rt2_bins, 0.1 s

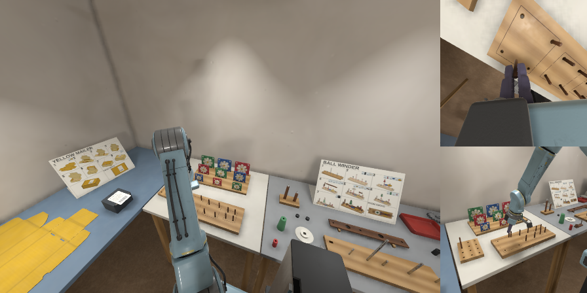R 375 -412 136, 19 -18 -96, -70 -71 0, 6. Base. Camera -29 100 817, 30 -82 -50, -94 -34 0

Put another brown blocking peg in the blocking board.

0 115 133 120 128 128 128 255 128 128 128
